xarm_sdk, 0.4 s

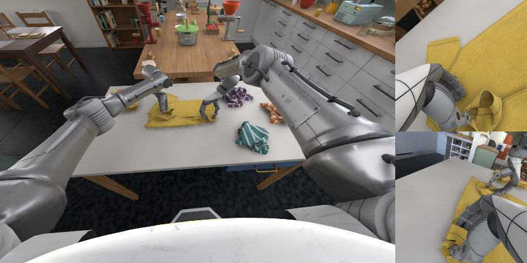R 672 -127 833, -34 0 -94, 0 100 0, 40, tips 14 23 134, 25 79 135, 6 79 135, -11 79 131. L 748 147 829, -52 0 -86, -86 0 52, 30, tips 15 -27 134, 25 -74 135, 6 -73 136, -12 -74 132. Base. Camera 132 -6 1411, 60 -5 -80, -9 -100 0
right.set_servo_cartesian([671.6, -126.6, 833.1, 179.8, -19.7, 179.8])
right.set_gripper_position(326)
right.move_thumb(14.0, 22.7, 134.3)
right.move_index(25.0, 78.6, 135.3)
right.move_middle(6.5, 78.7, 135.4)
right.move_ring(-11.2, 79.0, 131.5)
left.set_servo_cartesian([747.9, 147.4, 829.1, 149.0, 0.1, -90.3])
left.set_gripper_position(248)
left.move_thumb(14.7, -27.2, 134.0)
left.move_index(24.6, -73.8, 135.0)
left.move_middle(6.2, -73.5, 135.6)
left.move_ring(-11.5, -74.3, 131.5)
base.move(0.0, 0.0, 0.0)

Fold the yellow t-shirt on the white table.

right.set_servo_cartesian([672.5, -130.2, 832.4, 179.8, -19.7, 179.8])
right.move_thumb(13.8, 21.9, 134.3)
right.move_index(25.0, 78.5, 135.4)
right.move_middle(6.5, 78.8, 135.4)
right.move_ring(-11.2, 79.1, 131.6)
left.set_servo_cartesian([752.6, 147.5, 828.5, 148.9, 0.1, -90.3])
left.set_gripper_position(249)
left.move_thumb(14.9, -27.1, 134.0)
left.move_index(24.7, -73.3, 135.0)
left.move_middle(6.2, -73.7, 135.6)
left.move_ring(-11.5, -74.6, 131.6)
base.move(-0.1, -0.2, 0.0)
